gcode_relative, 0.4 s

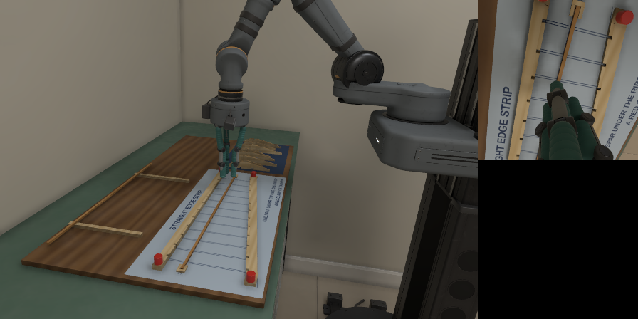R 526 78 870, 1 -1 -100, -56 -83 0, 18. Base. Camera 331 940 1224, 18 -92 -34, -98 -20 4

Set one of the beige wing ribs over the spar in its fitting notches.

G91 G1 X-10.4 Y-93.7 Z3.8 A0.5 B-0.2 C-13.7 S18.4
